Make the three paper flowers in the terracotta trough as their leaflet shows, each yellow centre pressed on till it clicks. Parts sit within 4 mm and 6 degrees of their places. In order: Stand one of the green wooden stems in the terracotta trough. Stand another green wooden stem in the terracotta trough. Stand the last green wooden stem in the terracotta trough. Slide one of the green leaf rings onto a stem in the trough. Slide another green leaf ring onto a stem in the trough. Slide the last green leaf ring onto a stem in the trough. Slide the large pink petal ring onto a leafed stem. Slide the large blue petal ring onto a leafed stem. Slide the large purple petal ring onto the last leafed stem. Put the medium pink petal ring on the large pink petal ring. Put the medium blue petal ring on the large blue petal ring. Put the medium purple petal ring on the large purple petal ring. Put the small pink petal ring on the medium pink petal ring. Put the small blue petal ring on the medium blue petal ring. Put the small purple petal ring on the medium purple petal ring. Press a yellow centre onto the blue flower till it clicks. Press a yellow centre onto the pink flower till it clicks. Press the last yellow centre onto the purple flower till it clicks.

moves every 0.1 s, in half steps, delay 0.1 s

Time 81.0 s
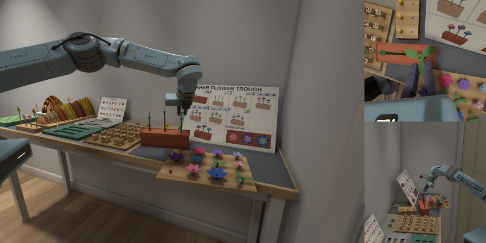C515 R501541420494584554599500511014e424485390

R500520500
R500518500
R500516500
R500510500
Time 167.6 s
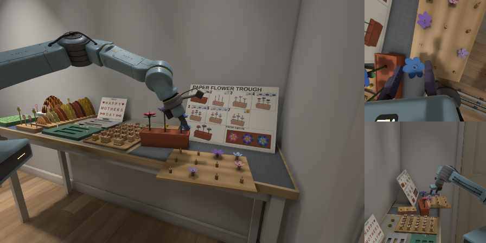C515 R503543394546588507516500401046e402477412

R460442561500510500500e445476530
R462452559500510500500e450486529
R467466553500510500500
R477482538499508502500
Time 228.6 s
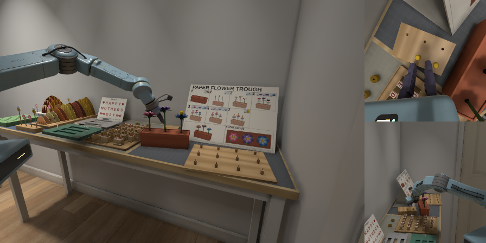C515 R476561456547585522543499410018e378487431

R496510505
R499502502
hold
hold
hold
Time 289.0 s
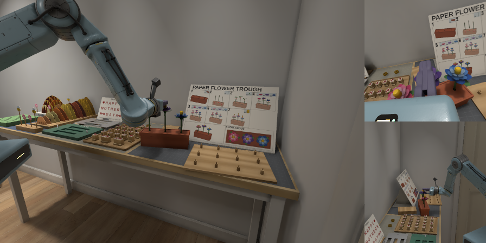C515 R482529429541498591591498459000e416463383

hold
R501546498
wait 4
R498536499
R498526499
R500514500
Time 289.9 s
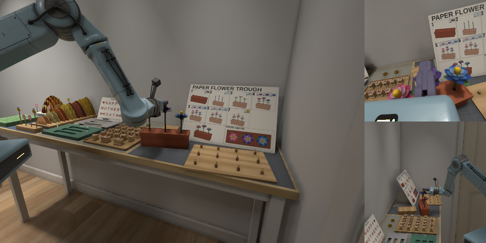C515 R481529429541499591591498459000e415462383

R500506500
R500500500
R500498500
R500492500
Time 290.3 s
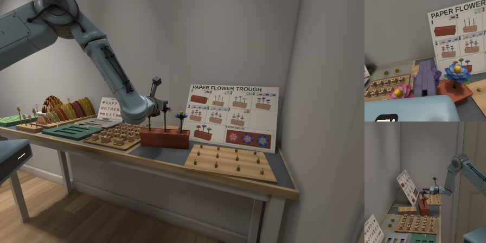C515 R481529429541503591591500459000e414461383

R500488500
R500490500
hold
hold
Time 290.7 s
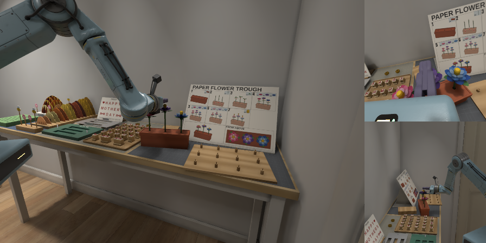C515 R481526429541503591591500459000e413459383

hold
hold
hold
R500504500
hold
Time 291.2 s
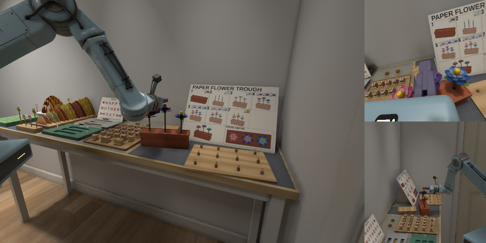C515 R481527429541503591591500459000e413459383

hold
hold
R500500500493500505519
R500500500486500507500
R499496502481500508500
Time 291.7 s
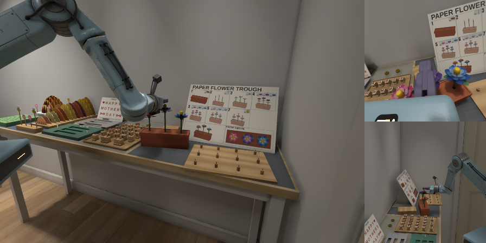C515 R481527429541506591591501459002e411458384

R500498500478500508500
R500496497480500509500
R500498497480500509500
R501498496478500511500
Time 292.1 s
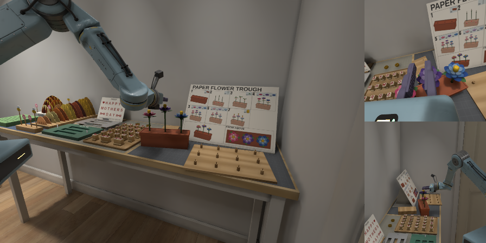C515 R482526428540523589591500459019e406454387

R500498497477500509500
R499500494473500511500
R500500490469500513500
R502498488467500515500
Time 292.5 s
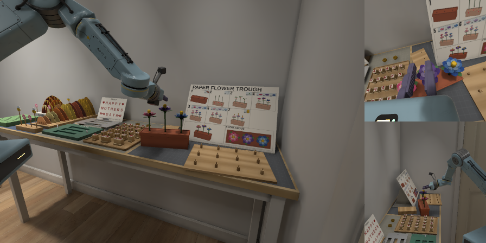C515 R481526427537542583591500459019e401451390

R503500487467500515500
R501502486464500515500
R500500484464500515500e482504524
R500500484469500513500
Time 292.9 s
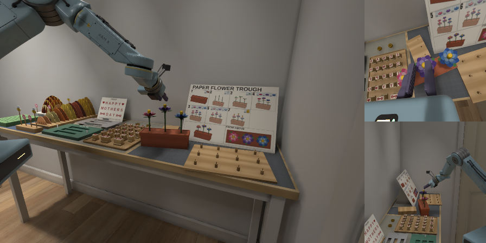C515 R482526424530565569591500459019e397450394

R500502487475500511500
R501500493484500507500
R500500497492500504500
R500502500496500502500
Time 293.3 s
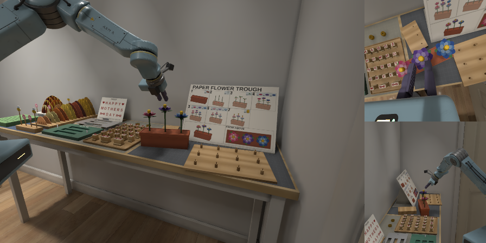C515 R482525422525578558591500459019e396451396

hold
R500500500
R498500499499500502500
hold
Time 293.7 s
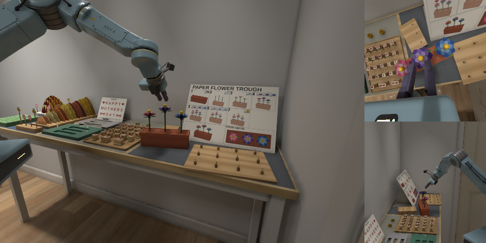C515 R482526422525579557591500459019e396452396

R500500500497500500500
hold
hold
hold
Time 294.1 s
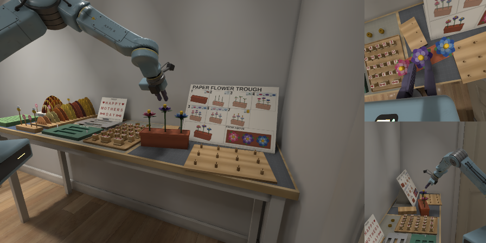C515 R482526421525580555591500459019e395452396

hold
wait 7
R504508514
R507516529500498500500
R506520528
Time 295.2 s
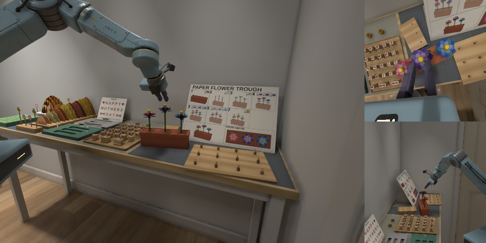C515 R483527424524580555592500460019e396454398

R503518515
R499516507
R497514503
R497508500
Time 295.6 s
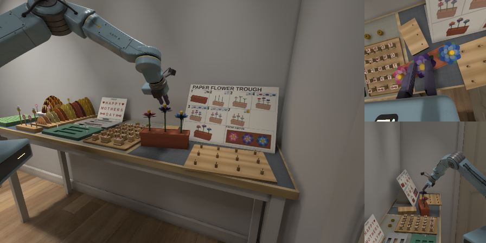C515 R483531427524580555592500460019e397456399

hold
hold
hold
R500498500500500500481
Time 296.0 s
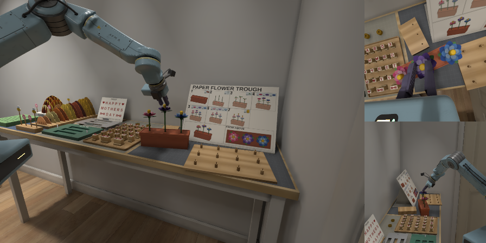C515 R483531427524580556592500460019e397456399

hold
hold
hold
hold
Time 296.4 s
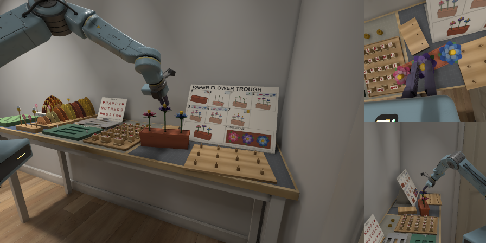C515 R483531427524580556592500460012e397456399

hold
hold
hold
R500496500
R500492500
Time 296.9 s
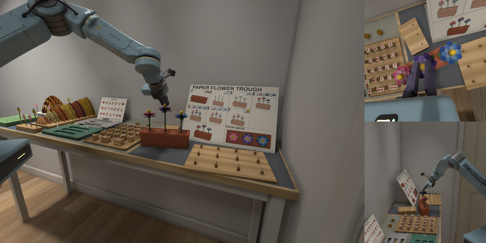C515 R483531427524580556592500460012e397455399

hold
hold
hold
R503504500
R503506500
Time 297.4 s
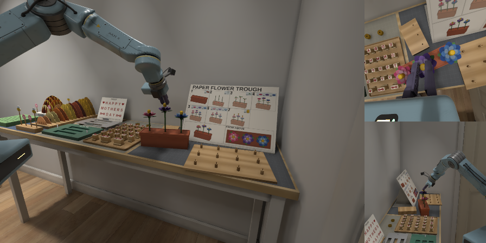C515 R483530427524580556592500460012e397455399

R503506500
R500502500
hold
hold
